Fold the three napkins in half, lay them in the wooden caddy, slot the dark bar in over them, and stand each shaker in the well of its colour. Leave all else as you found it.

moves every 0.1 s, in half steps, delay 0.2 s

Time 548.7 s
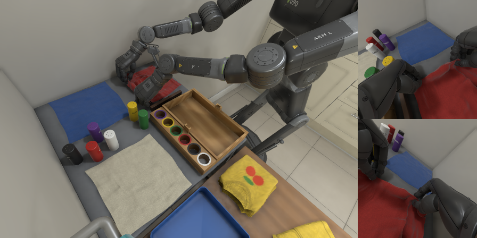C551 R453649421490598484425483436000t517540624i523551626m508550626r487547622l473549609e546592473 L476649395491594534580486559000t517455623i522443626m504449624r488452622l472450609e569576359

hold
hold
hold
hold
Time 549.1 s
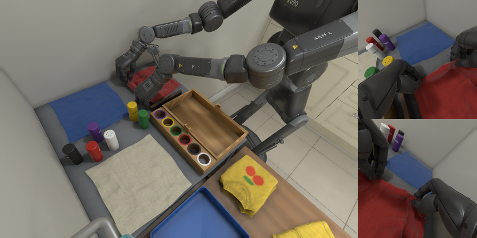C551 R453649421490598484425483436000t517540624i523551626m508550626r487547622l473549609e546592473 L476649395491594534580486559000t517455623i522443626m504449624r488452622l472450609e569576359

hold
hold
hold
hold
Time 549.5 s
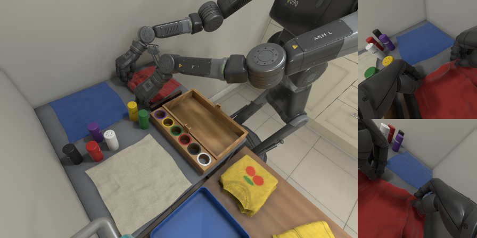C551 R453649421490598484425483436000t517540624i523551626m508550626r487547622l473549609e546592473 L476649395491594534580486559000t517455623i522443626m504449624r488452622l472450609e569576359

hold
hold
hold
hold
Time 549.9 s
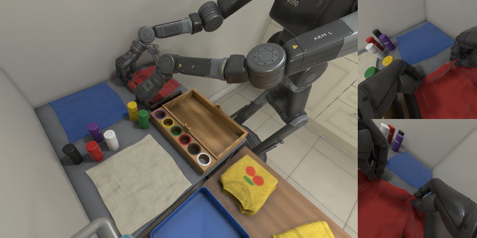C551 R453649421490598484425483436000t517540624i523551626m508550626r487547622l473549609e546592473 L476649395491594534580486559000t517455623i522443626m504449624r488452622l472450609e569576359

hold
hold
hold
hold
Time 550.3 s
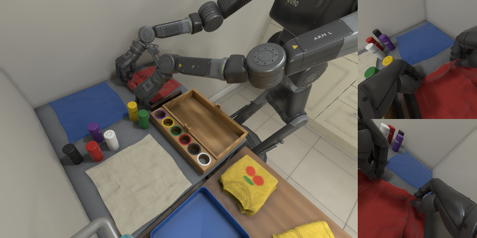C551 R453649421490598484425483436000t517540624i523551626m508550626r487547622l473549609e546592473 L476649395491594534580486559000t517455623i522443626m504449624r488452622l472450609e569576359

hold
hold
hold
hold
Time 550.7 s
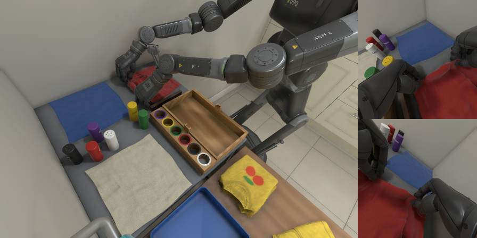C551 R453649421490598484425483436000t517540624i523551626m508550626r487547622l473549609e546592473 L476649395491594534580486559000t517455623i522443626m504449624r488452622l472450609e569576359

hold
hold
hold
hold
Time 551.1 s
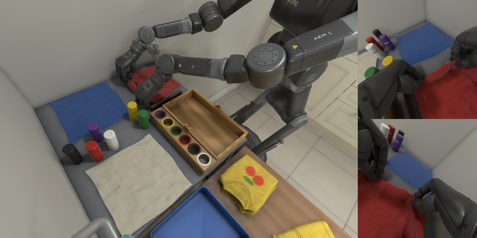C551 R453649421490598484425483436000t517540624i523551626m508550626r487547622l473549609e546592473 L476649395491594534580486559000t517455623i522443626m504449624r488452622l472450609e569576359

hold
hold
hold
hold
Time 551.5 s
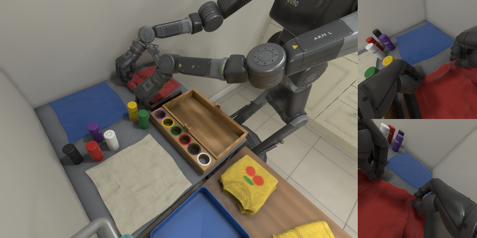C551 R453649421490598484425483436000t517540624i523551626m508550626r487547622l473549609e546592473 L476649395491594534580486559000t517455623i522443626m504449624r488452622l472450609e569576359

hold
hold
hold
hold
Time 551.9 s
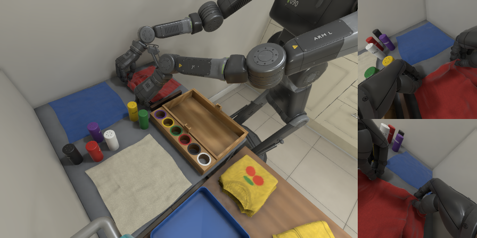C551 R453649421490598484425483436000t517540624i523551626m508550626r487547622l473549609e546592473 L476649395491594534580486559000t517455623i522443626m504449624r488452622l472450609e569576359

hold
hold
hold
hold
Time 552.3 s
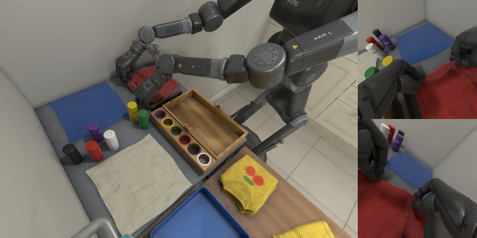C551 R453649421490598484425483436000t517540624i523551626m508550626r487547622l473549609e546592473 L476649395491594534580486559000t517455623i522443626m504449624r488452622l472450609e569576359

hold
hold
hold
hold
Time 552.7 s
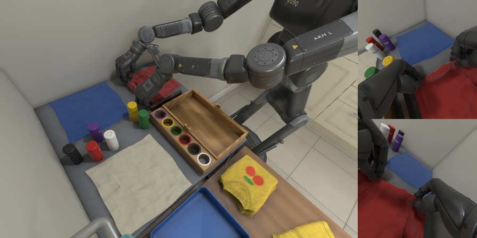C551 R453649421490598484425483436000t517540624i523551626m508550626r487547622l473549609e546592473 L476649395491594534580486559000t517455623i522443626m504449624r488452622l472450609e569576359

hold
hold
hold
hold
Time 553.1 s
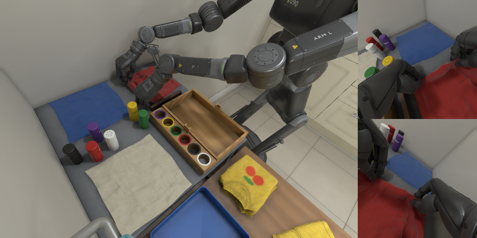C551 R453649421490598484425483436000t517540624i523551626m508550626r487547622l473549609e546592473 L476649395491594534580486559000t517455623i522443626m504449624r488452622l472450609e569576359

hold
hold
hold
Ri496481491m497489494
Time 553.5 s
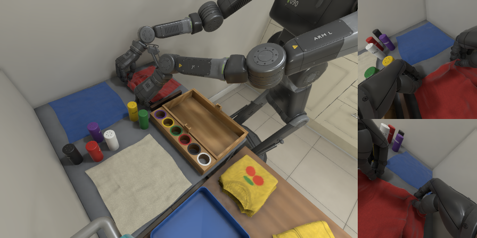C551 R453649421490598484425483436000t517540624i523551626m508550626r487547622l473549609e546592473 L476649395491594534580486559000t517455623i522443626m504449624r488452622l472450609e569576359

Rt501522490i497487494m497493495r500503500l499503500 Lt499495498i499508497m500501500r500498500l500497500
Rt499507498i498498498m497501498r500507500l499505500 Lt498503500i499503498m500497500r500494500l500495500
Rt499497500i499506500m498506499r500507500l500507500 Lt498508502i499501499m500495501r500493500l500493500
Rt499495501i499504499m499507499r500507500l500506500 L503498499t498508502m500495501r500493500l499494500
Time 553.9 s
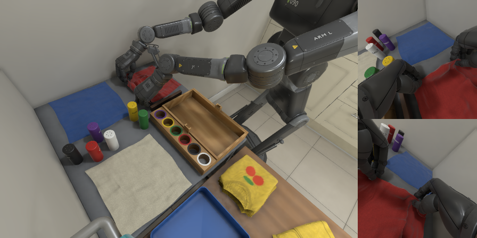C551 R453649421490598484425483436000t516541624i522552626m506550626r487549622l472550609e546592473 L476649395491594534580486559000t517455623i522443626m504448625r488451622l472449609e569576359

Ri499503499l500505500 Lt499507502r500496500l500496500
Rt500496501i500503500m500504500r500504500l500505500 Li500498500m500497500r500497500l500496500
Lt500502500m500498500r500498500
hold
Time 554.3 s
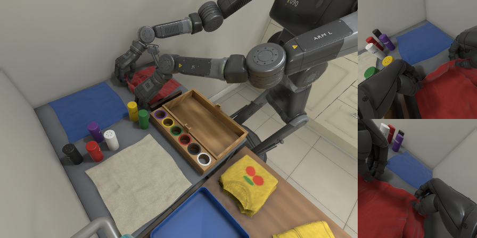C551 R453649421490598484425483436005t515537624i521557625m504557625r487557622l472558609e546592473 L476649395491594534580486559005t515464625i521444625m504443625r488443622l472442609e569576360

hold
Rt500498500i500502500m500501500r500502500l500502500 Lt500502500i500498500m500498500r500498500l500498500
hold
R501496498t500497500i500503500m500503500r500503500l500503500 L502496497t500503500i500497500m500497500r500497500l500497500
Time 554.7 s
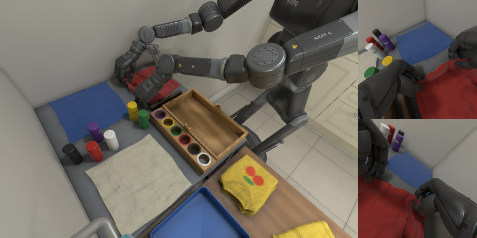C551 R453649421490598484425483436008t515535625i521559625m504559625r487559622l472561609e546592473 L476649395491594534580486559008t515465624i521442625m504441625r488441622l472439609e569576360

hold
R500492496t500497500i500503500m500503500r500503500l500503500 L500492496t500503500i500497500m500498500r500497500l500497500
R500490496r500503500 L499488497i500497500m500498500
R500484496t500497500i500503500m500503500r500503500l500503500 L499484497t500502500i500497500m500497500r500497500l500498500
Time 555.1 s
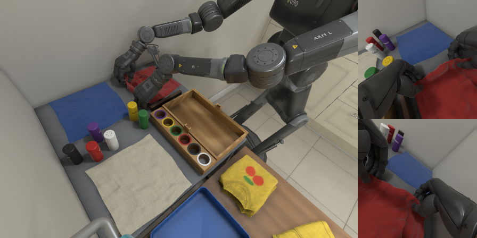C551 R453649421490598484425483436014t515532625i521562625m504562625r487562622l472564609e546592472 L476649395491594534580486559014t515468625i521439625m504438625r488438622l472436609e569576360

R501482498t500497500r500503500l500503500 L499484497t500503500i500497500m500497500r500497500l500497500
R501480498t500497500i500502500m500503500 L502482497
R501480498t500497500i500503500m500503500r500503500l500503500 L503480499t500503500i500497500m500497500r500497500l500497500
R503480499t500497500 L503480499t500503500
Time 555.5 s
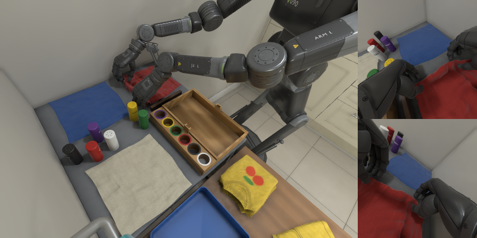C551 R452646420490598484425483436021t515529625i521565625m504565625r487566622l472568609e546591472 L475646394491594534580486559021t515471625i521435625m504435625r487434622l472433609e568575359

R503478502503500499500t500497500i500503500m500503500r500503500l500503500 L506480499497500501500t500504500i500497500m500496500r500497500l500497500
R505478503t500497500i500503500r500503500l500503500 L507478500m500498500
R506476506504500498500t500497500i500503500m500503500r500504500l500504500 L508476503496502502500t501503500i500496500m500497500r500496500l500496500
R506476509504500498500i500503500 L510474504r500497500
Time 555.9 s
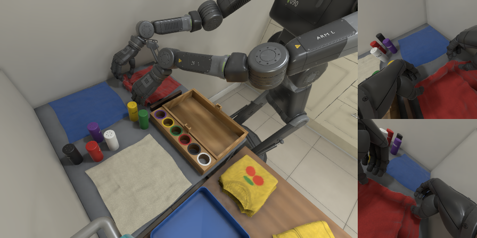C551 R453643420491598485425483436028t515525625i521568625m504568625r487569622l472571609e545591474 L476643394491594533580487559028t514475625i521432625m504431625r487431622l472430609e568574357

R506476509504500498500t500496500i500503500m500504500r500503500l500503500 L511476505498504503500t500504500i500496500m500496500r500496500l500496500
R508478510505500496500 L513478506497504505500t500503500i500498500r500498500e496490483
R508480510505500496500t501496500i500503500m500504500r500503500l500503500 L513482509495504504500t500504500i500497500m500496500r500497500l500497500
R508484510505500496500 L513486509495502504500
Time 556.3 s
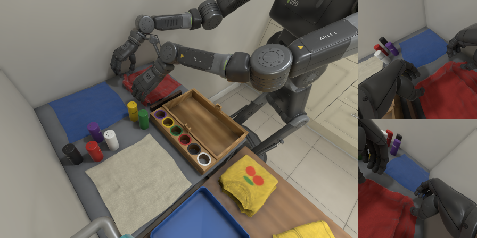C551 R453639422492599488425486436035t514522624i521572625m504572625r487573622l472575609e545591476 L477638395490594532581490557035t515478625i521428625m504428625r487427622l472425609e568573353

R510488511504500498500t500497500i500504500m500503500r500504500l501504500 L513490509496502502500t500504500i500496500m500497500r500496500l500497500
R510492514504500498500t500497500 L515492510496502502500r500498500
R514494516505500496500t500496500i500504500m500503500r500503500l500504500 L518492509495502504500t500504500i500496500m500497500r500497500l500496500
R514494516505500496500l500502500 L519494512497502505500i500498500
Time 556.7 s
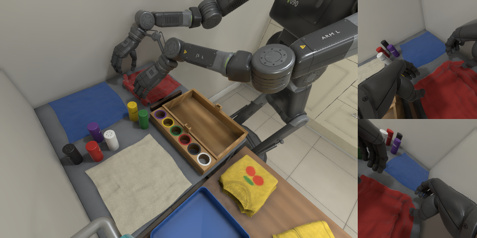C551 R455636425494599491424490436042t515518624i521576625m504576625r487577622l472579610e545591478 L479636397488595529582494556043t515482624i521424625m504424625r487423622l473422609e568572351

R517494518507500497500t500496500i500503500m500504500r500503500l500503500 L523496512495502504500t500503500i500497500m500496500r500496500l500496500
R519494522507500497500 L524496515495502504500
R520494525507500497500t500497500i500503500m500504500r500504500l500503500 L527496517495502504500t500504500i500496500m500496500r500496500l500497500
R522496526505500496500t500498500 L527496517495502504500t500503500i500498500m500498500
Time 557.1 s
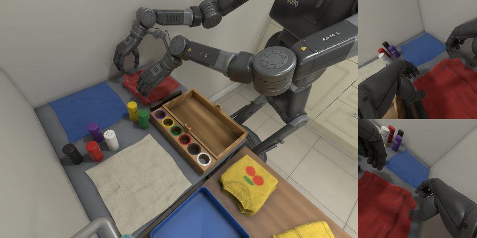C551 R457636429497600495424494435050t515514625i521579625m504580625r487580622l473582610e546592480 L483636400485596525583498555050t515486624i521421625m504420625r487420622l473418609e569572349

R522496526505500496500t500496500i500504500m500503500r500504500l500503500 L529496518495502504500t500504500i500496500m500497500r500497500l500497500
R521496523507500497500t500497500 L526498519495502504500
R515496514 L519498512i500498500r500498500
hold
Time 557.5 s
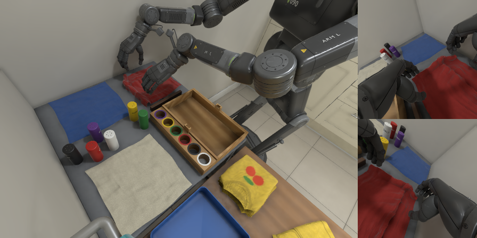C551 R461635434500600498424499435057t515510625i521583625m504583625r487584622l472586610e548593485 L487635403483596522584502554057t515490625i521417625m504417625r487416622l472414609e570574349

R503498499
hold
hold
hold
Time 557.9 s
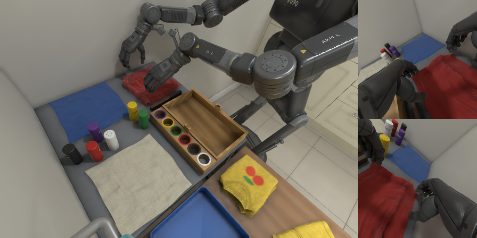C551 R462636436500600500424500435059t515509625i521584625m504584625r487585622l472586610e549594487 L489635404483596522584503554059t515491625i521416625m504416625r487415622l473413609e570574349

hold
hold
hold
hold
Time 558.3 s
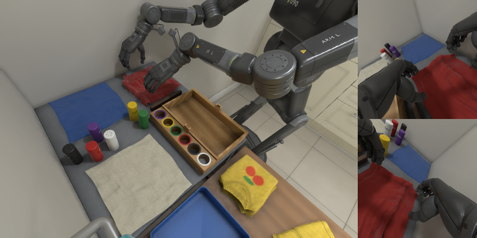C551 R462635436500600500424500435059t515509625i521584625m504584625r487585622l472586610e549594487 L489635404483596522584503554059t515491625i521416625m504416625r487415622l473413609e570574349

hold
hold
hold
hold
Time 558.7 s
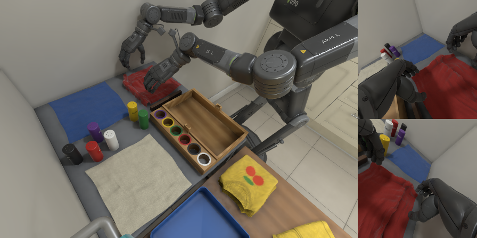C551 R462635436500600500424500435059t515509625i521584625m504584625r487585622l472586610e549594487 L489635404483596522584503554059t515491625i521416625m504416625r487415622l473413609e570574349

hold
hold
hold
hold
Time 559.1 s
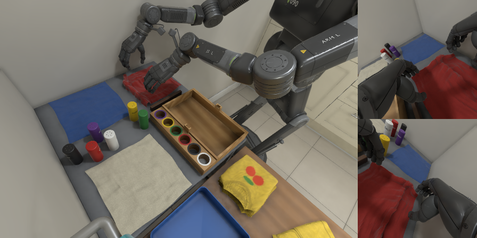C551 R462635436500600500424500435059t515509625i521584625m504584625r487585622l472586610e549594487 L489635404483596522584503554059t515491625i521416625m504416625r487415622l473413609e570574349

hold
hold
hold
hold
